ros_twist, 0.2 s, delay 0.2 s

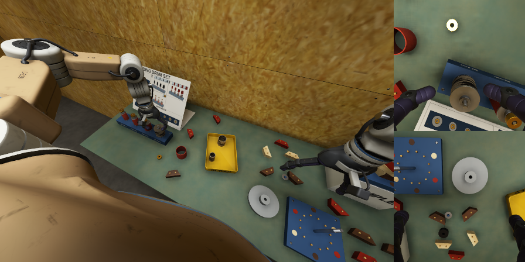R 356 -200 262, 0 0 -100, 0 100 0, 126, tips 0 -74 146, 0 74 147. L 355 418 141, 0 -1 -100, -40 92 -1, 58, tips 0 37 137, 0 -37 138. Base. Head 28 51. Camera 83 37 654, 55 29 -78, 47 -88 0

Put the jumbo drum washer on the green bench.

right_twist: {linear: {x: 0.000, y: 0.000, z: 0.000}, angular: {x: 0.00, y: 0.00, z: 0.00}}
right_gripper: {position: 0.126}
right_thumb: {thumb_x: 0.000, thumb_y: 0.000, thumb_z: 0.000}
right_index: {index_x: 0.000, index_y: 0.000, index_z: 0.000}
left_twist: {linear: {x: 0.045, y: 0.027, z: -0.088}, angular: {x: 0.00, y: 0.00, z: 0.00}}
left_gripper: {position: 0.058}
left_thumb: {thumb_x: 0.000, thumb_y: 0.000, thumb_z: 0.000}
left_index: {index_x: 0.000, index_y: 0.000, index_z: 0.000}
cmd_vel: {linear: {x: 0.000, y: 0.000}, angular: {z: 0.00}}
head: {pan: 0.00, tilt: 0.00}
